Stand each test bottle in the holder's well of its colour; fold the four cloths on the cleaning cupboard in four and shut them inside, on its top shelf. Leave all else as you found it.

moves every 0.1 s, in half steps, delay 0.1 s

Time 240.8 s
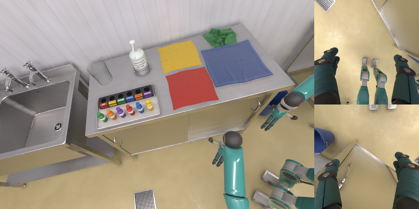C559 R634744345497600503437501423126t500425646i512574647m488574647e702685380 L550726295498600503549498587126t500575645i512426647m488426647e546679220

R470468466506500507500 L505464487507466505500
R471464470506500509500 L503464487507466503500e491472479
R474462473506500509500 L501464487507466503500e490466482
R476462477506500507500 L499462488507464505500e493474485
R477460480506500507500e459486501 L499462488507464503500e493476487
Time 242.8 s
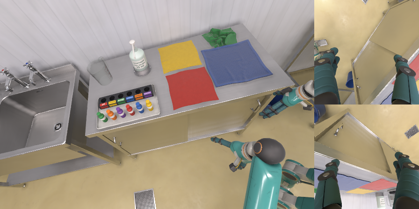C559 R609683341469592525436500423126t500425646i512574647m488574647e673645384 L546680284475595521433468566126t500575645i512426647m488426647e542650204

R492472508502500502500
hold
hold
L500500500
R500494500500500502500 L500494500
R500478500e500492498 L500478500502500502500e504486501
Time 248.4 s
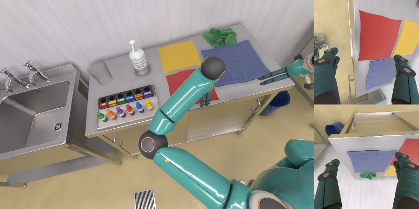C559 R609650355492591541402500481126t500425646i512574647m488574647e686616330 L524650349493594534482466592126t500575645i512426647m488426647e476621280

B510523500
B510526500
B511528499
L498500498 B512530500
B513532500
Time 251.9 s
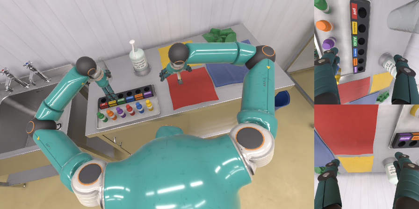C559 R499650376492591542402500482126t500425646i512574647m488574647e576616352 L414650370493594534482465592126t500575645i512426647m488426647e366621302

hold
L501500487496500499500t500493500i500507500m500507500
L503502475491500498500t500488500i500512500m500512500
L504502471491500498500t500489500i500512500m500512500
L504504471489500498500t500491500i500511500m500511500e494488491
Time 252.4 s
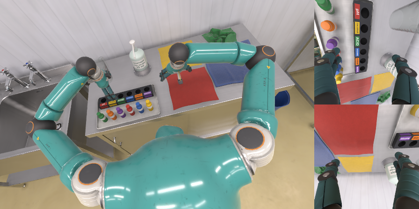C559 R499650376492591542402500482126t500425646i512574647m488574647e576616352 L414650368494595531482468593119t500569646i512433647m488433647e366620301

L502504473489500498500t500493500i500511500m500511500e494482491
L503506475489500498500t500494500i500511500m500511500e494484489
L503506477489500498500t500494500i500511500m500511500
L503506477489502498500t500494500i500511500m500511500
L501510477489502498500t500493500i500511500m500511500
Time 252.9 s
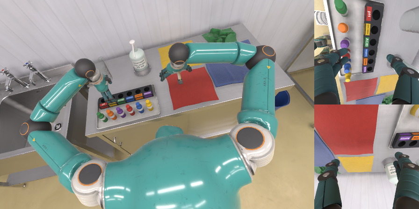C559 R499650376492591542402500482126t500425646i512574647m488574647e576616351 L415652360496597522482477596090t500557646i512450647m488450647e364617299

L501508477491500498500t500492500i500511500m500511500e494490491
L502508479491500498500t500491500i500510500m500510500e494484489
L502510479491500498500t500491500i500505500m500505500e496486491
L502512481491500498500t500491500i500504500m500504500
L502516481491500498500t500491500
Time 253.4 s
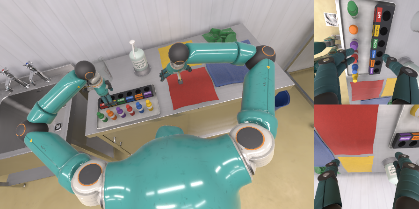C559 R499650376492591542402500482126t500425646i512574647m488574647e576616352 L415654354497599514482486597064t500545646i512464647m488464647e363615297

L502518483491500498500t500499499i500504499m500504499
L500518484491500498500t500491498i500509498m500509498
L500522484491500498500t500497500i500502500m500502500
L501524485491500498500t500490499i500504500m500504500
L501526485491500498500t500500501i500495501m500495501
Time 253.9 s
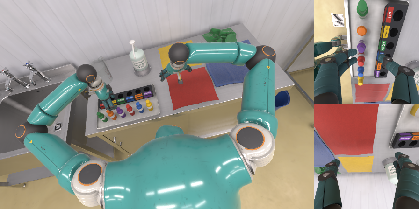C559 R499650376492591542402500482126t500425646i512574647m488574647e576616351 L416659349499600506482494598047t500535645i512471646m488471646e362617296

L501526487491500498500
L500516492
Lt500502500
hold
hold
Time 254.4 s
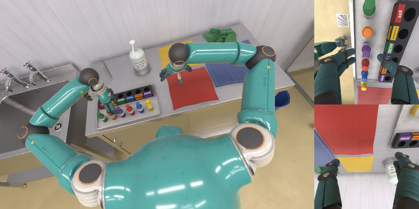C559 R499650376492591542402500482126t500425646i512574647m488574647e576616351 L416664346500600500482500598051t500535646i512466647m488466647e362619295

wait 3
L504512501t500495500i500505500m500505500
L506524501
L504528499t500495500i500505500m500505500
L500528500t500494499i500505499m500505499
L500528502500500502500t500499500i500501500m500501500
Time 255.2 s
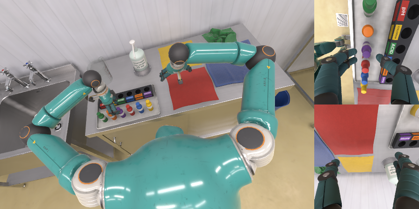C559 R499650376492591542402500482126t500425646i512574647m488574647e576616351 L417668346500600500482500598044t500531646i512470647m488470647e362621295

L500526500i500501500m500501500
L500516500t500501500
hold
hold
Lt500496500i500504500m500504500
Lt500495500i500505500m500505500
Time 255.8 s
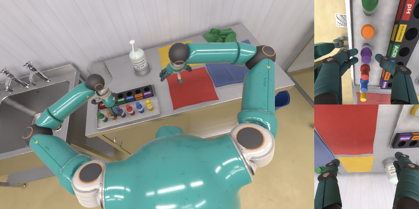C559 R499650376492591542402500482126t500425646i512574647m488574647e576616351 L417673346499600500482500598040t500529645i512472647m488472647e362623295

Li500505500m500505500
Lt500495500i500505500m500505500
Lt500495500i500505500m500505500
Lt500495500i500505500m500505500
Lt500495500i500505500m500505500
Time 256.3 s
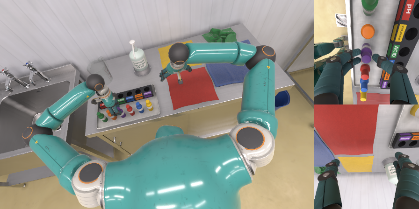C559 R499650376492591542402500482126t500425646i512574647m488574647e576616351 L417673346500600500482500598025t500521645i512480647m488480647e362623296

Lt500495500i500505500m500505500
Lt500495500i500505500m500505500
Lt500495500i500505500m500505500
Lt500501500i500505500m500500499
Lt500499500i500501500m500502500
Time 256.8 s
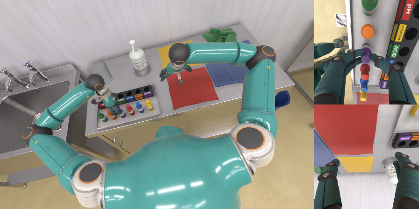C559 R499650376492591542402500482126t500425646i512574647m488574647e576616351 L417673346500600500482500598014t500516646i512486647m488484647e362623296

Lt500495498i500502499m500504499
Lt500491497i500503498m500506498
Li500504498
Lm500506498
hold
hold
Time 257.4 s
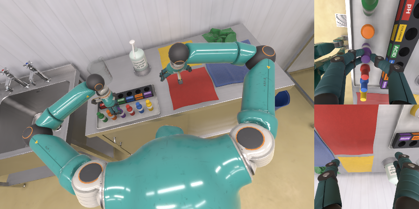C559 R499650376492591542402500482126t500425646i512574647m488574647e576616351 L417673346500600500482500598013t500516646i512487646m488484647e362623296

L500476500i500505498m500507498
L500454502500498498500
L497450513t500492497
L491458526
L491466543t500491496i500506498m500508497
